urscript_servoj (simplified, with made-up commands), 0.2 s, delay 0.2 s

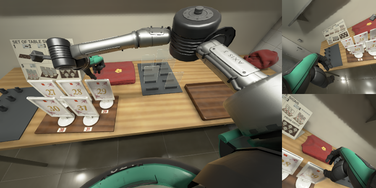R joints 100 5 -99 88 -128 92 -76, 519 72 251, 17 -5 -98, 93 -33 18, 22, tips 15 28 125, 24 65 125, 6 65 125, -10 40 64, -22 39 59. L joints 109 116 -58 123 98 -100 19, 243 473 452, -2 0 -100, -98 -21 2, 22, tips 15 -28 124, 24 -65 125, 6 -65 125, -10 -40 66, -21 -39 60. Torso joints 357. Base. Head -17 48. Camera 89 -22 560, 62 -19 -76, -29 -96 1
right: servoj([1.7393, 0.0871, -1.7280, 1.5425, -2.2346, 1.6142, -1.3184])
right: rq_move(196)
right: set_thumb([0.015, 0.028, 0.125])
right: set_index([0.024, 0.065, 0.125])
right: set_middle([0.006, 0.065, 0.125])
right: set_ring([-0.010, 0.040, 0.064])
right: set_little([-0.022, 0.039, 0.059])
left: servoj([1.9044, 2.0274, -1.0045, 2.1447, 1.7172, -1.7499, 0.3237])
left: rq_move(197)
left: set_thumb([0.015, -0.028, 0.124])
left: set_index([0.024, -0.065, 0.125])
left: set_middle([0.006, -0.065, 0.125])
left: set_ring([-0.010, -0.040, 0.066])
left: set_little([-0.021, -0.039, 0.060])
set_torso([0.357])
set_base([0.000, 0.000, 0.0000])
set_head([-0.2923, 0.8382])

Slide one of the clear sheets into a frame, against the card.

right: servoj([1.7714, 0.3941, -1.7642, 1.8108, -2.2673, 1.5452, -1.3583])
right: rq_move(197)
right: set_index([0.024, 0.066, 0.125])
right: set_ring([-0.010, 0.040, 0.066])
right: set_little([-0.021, 0.039, 0.060])
left: servoj([1.9046, 2.0281, -1.0051, 2.1442, 1.7171, -1.7494, 0.3225])
left: rq_move(196)
left: set_index([0.024, -0.066, 0.126])
left: set_ring([-0.010, -0.041, 0.065])
